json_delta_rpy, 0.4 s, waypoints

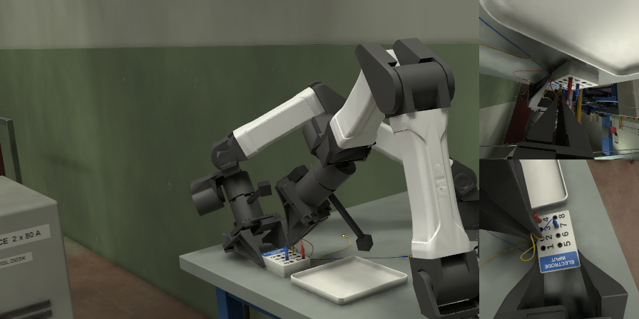R 404 -47 14, -39 38 -84, 69 72 1, 60. L 362 -34 55, 70 -30 -65, 39 92 0, 5. Camera 10 1286 491, 31 -93 -20, -95 -30 -9

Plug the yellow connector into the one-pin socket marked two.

{"right": {"position": {"x": -0.3, "y": -0.1, "z": 0.0}, "grip": 0.66}, "left": {"position": {"x": -1.7, "y": -0.6, "z": -4.2}, "rotation": {"roll": 0.2, "pitch": 0.7, "yaw": -0.4}, "grip": 0.00}}
